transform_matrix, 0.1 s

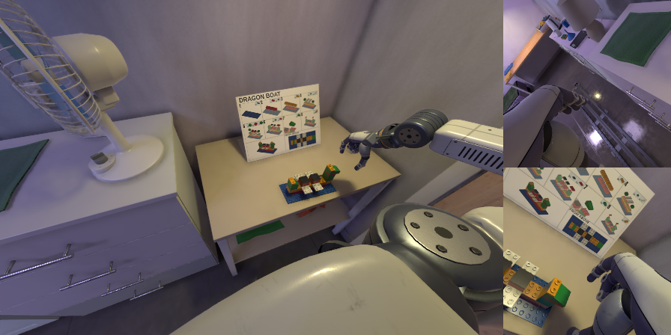R 317 -551 175, 0 0 -100, 97 -26 0, 47, tips 15 4 123, 15 89 124, 7 44 74, -10 40 64, -21 39 59. L 323 242 522, -5 4 -100, -45 -89 -2, 96, tips 15 12 123, 21 -106 124, 4 -106 125, -13 -107 122, -28 -104 102. Base. Head -29 48. Camera 118 -38 601, 58 -33 -74, -49 -87 0
right matrix: 0.262 0.965 -0.001 0.317 0.965 -0.262 0.000 -0.551 0.000 -0.001 -1.000 0.175; gripper: 0.047; thumb: 0.015 0.004 0.123; index: 0.015 0.089 0.124; middle: 0.007 0.044 0.074; ring: -0.010 0.040 0.064; little: -0.021 0.039 0.059
left matrix: 0.890 -0.454 -0.048 0.323 -0.452 -0.891 0.044 0.242 -0.063 -0.017 -0.998 0.522; gripper: 0.096; thumb: 0.015 0.012 0.123; index: 0.021 -0.106 0.124; middle: 0.004 -0.106 0.125; ring: -0.013 -0.107 0.122; little: -0.028 -0.104 0.102
base: 0.000 0.000 0.000
head: -0.511 0.840

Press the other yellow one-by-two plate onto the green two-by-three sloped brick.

right matrix: 0.261 0.965 -0.001 0.298 0.965 -0.261 0.002 -0.572 0.001 -0.002 -1.000 0.203; index: 0.015 0.090 0.125; ring: -0.010 0.040 0.065
left matrix: 0.890 -0.454 -0.048 0.323 -0.452 -0.891 0.043 0.242 -0.063 -0.017 -0.998 0.522
head: -0.509 0.840
